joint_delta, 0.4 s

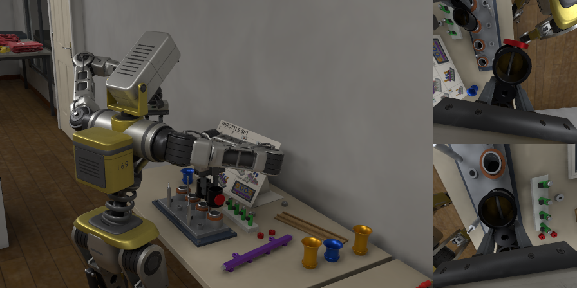R joints 74 39 -86 123 -104 92 16, 340 -112 155, 0 0 -100, 92 -40 0, 37. L joints 135 43 -111 127 -57 81 -58, 310 140 343, 0 -1 -100, -73 68 -1, 37. Torso joints 472. Base. Camera -1027 -1138 931, 76 56 -33, 60 -80 2

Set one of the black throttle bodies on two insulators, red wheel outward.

R462498471479447466489463 L501500501500502501500464 B500500500
